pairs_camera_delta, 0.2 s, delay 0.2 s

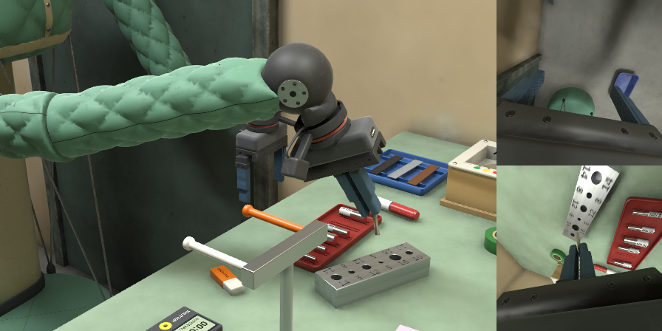R 163 54 962, 49 77 40, -81 23 55, 5. L 28 39 1396, 1 92 40, -57 33 -75, 110. Camera 1355, -1 -92 -39

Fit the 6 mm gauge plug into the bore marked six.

R: position x=+4 y=+16 z=-16 rotation rx=+13.1 ry=+11.4 rz=+2.6 grip=-4 | L: position x=+0 y=+0 z=+0 rotation rx=-0.1 ry=+0.0 rz=+0.0
